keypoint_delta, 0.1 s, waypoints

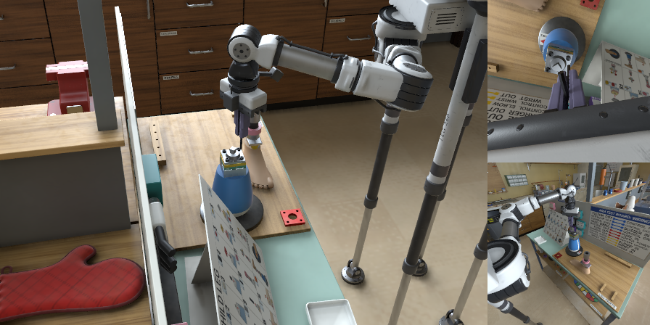R 16 776 1107, 0 100 -1, 65 0 -76, 4. Base. Camera 1865, 2 62 79, 100 -3 0

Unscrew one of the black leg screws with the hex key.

R503512500505499502493500504 B500500500
